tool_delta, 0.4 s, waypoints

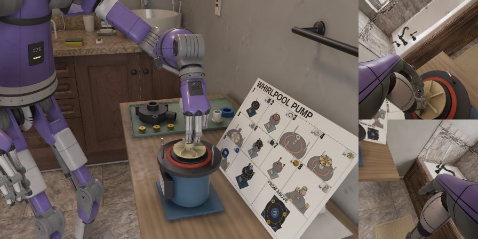R -325 374 479, 0 100 0, 85 0 -53, 96, tips 15 -12 123, 21 106 124, 4 106 125, -13 107 122. L 30 397 694, 0 100 1, -19 -1 98, 20, tips 15 -30 124, 24 -64 124, 6 -64 124, -10 -43 56. Base. Camera 596, 0 45 89, 100 -1 0

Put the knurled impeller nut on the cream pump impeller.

R500500500 L500499499500501394502t500500500i499499500m500498500r500500500 B500500500
